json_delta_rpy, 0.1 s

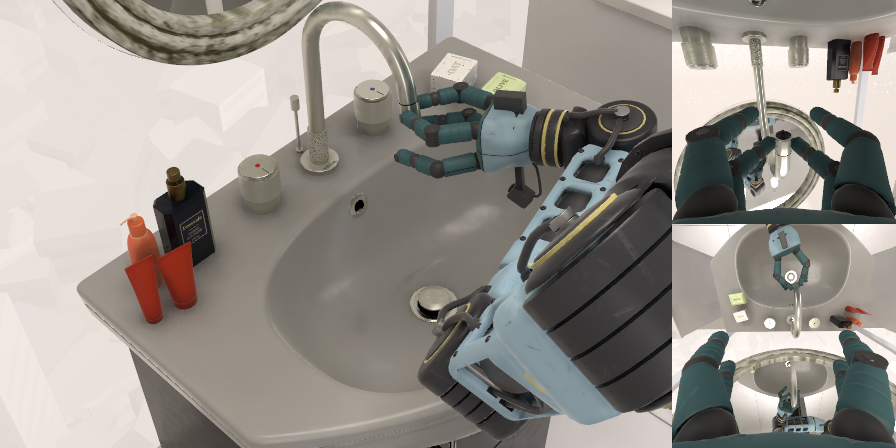R 546 -88 445, 0 0 -100, 0 100 0, 112, tips 19 -66 131, 19 66 131, -19 66 131, -19 -66 131. L 471 -52 147, 93 34 -17, -33 94 7, 52, tips 19 35 131, 19 -34 131, -19 -16 129, -19 15 128. Camera -56 569 792, 53 -49 -70, -71 -70 -5

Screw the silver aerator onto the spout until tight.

{"left": {"position": {"x": -0.3, "y": -0.1, "z": 0.2}, "rotation": {"roll": 0.1, "pitch": 0.0, "yaw": -0.2}, "middle": {"middle_x": 0.0, "middle_y": -6.1, "middle_z": 2.4}, "ring": {"ring_x": 0.0, "ring_y": 5.0, "ring_z": 2.1}}}
